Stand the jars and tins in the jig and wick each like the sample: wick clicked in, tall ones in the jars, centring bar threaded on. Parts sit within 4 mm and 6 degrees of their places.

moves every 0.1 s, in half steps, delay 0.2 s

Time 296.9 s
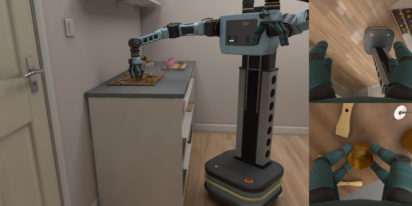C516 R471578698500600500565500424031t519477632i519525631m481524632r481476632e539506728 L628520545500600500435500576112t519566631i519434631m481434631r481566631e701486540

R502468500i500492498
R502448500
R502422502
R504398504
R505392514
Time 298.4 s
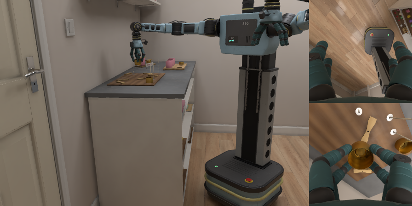C516 R473552716500600500565500424030t519478631i519523631m481523631r481477631e547503738 L628520545500600500435500576112t519566631i519434631m481434631r481566631e701486540

hold
B500500498
B501498491
B503497481
B505495470
B507493460
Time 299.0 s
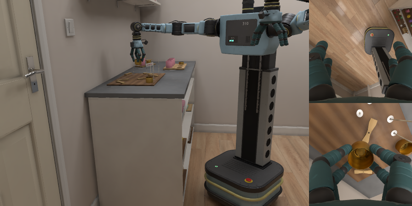C516 R474552717500600500564500423030t519478631i519523631m481523631r481477631e547503739 L627520545500600500436500577112t519566631i519434631m481434631r481566631e700486540

B508491450
B509490442
B510489434
B512488428
B512487423
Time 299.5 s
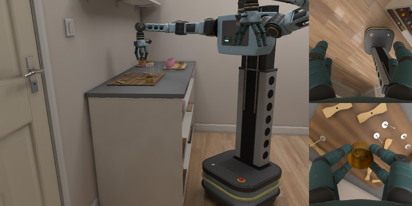C516 R480552744500600500551500414030t519478631i519523631m481523631r481477631e556503754 L605520550500600500449500586112t519566631i519434631m481434631r481566631e676486534

B513486420
B513485417
B513485416
B512485416
B513485418
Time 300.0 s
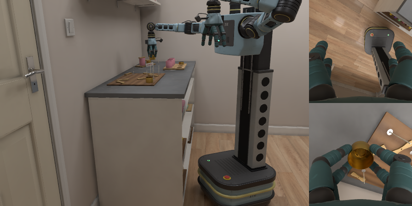C516 R501552789500600500526500403030t519478631i519523631m481523631r481477631e577503777 L568520568500600500474500597112t519566631i519434631m481434631r481566631e632486533

B512486421
R502498498 B512487426
B510488432
B510490439
B508491447
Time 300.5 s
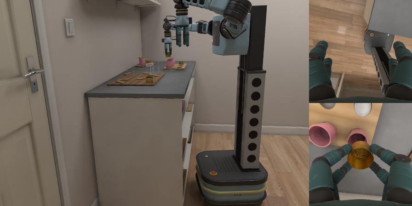C516 R536552828500600500497500400030t519478631i519523631m481523631r481477631e605503795 L536520597500600500503500600112t519566631i519434631m481434631r481566631e588486545

B507493456
B506494465
B504496475
B502497486
hold
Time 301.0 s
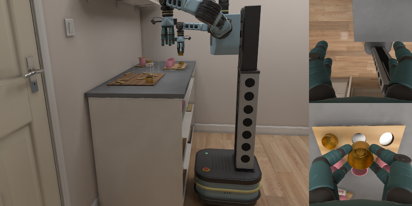C516 R563552846500600500479500402030t519478631i519523631m481523631r481477631e625503801 L521520619500600500521500598112t519566631i519434631m481434631r481566631e563486558

hold
hold
hold
hold
hold
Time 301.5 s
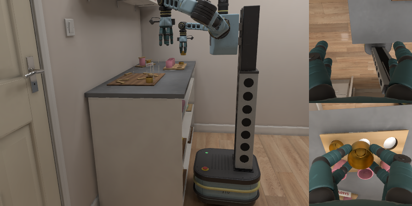C516 R567552848500600500477500403030t519478631i519523631m481523631r481477631e628503802 L520520623500600500523500597112t519566631i519434631m481434631r481566631e560486560

hold
hold
R492506495
R482518495
R469542491
R463566491
